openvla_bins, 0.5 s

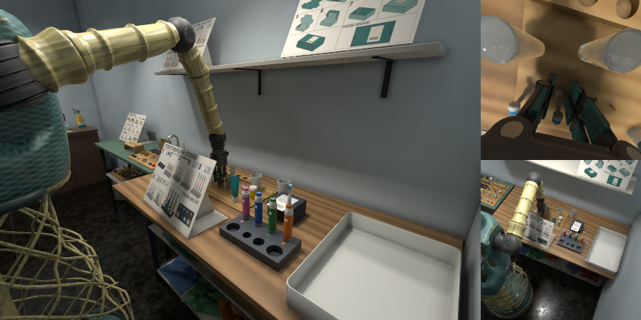R -110 103 1223, 3 94 33, 68 23 -70, 26. Base. Camera 1335, -2 -95 -32

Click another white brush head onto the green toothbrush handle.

128 128 128 128 128 128 0 128 128 128
